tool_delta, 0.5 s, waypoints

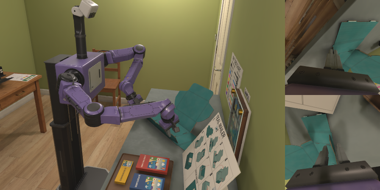R 170 694 1102, 24 89 39, -79 41 -45, 30. L 18 755 1432, 55 81 -20, 79 -44 42, 2. Base. Camera 795, 1 40 92, 100 -2 0

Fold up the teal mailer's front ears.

R503496501503502494500 L501500500500500500501 B500500500
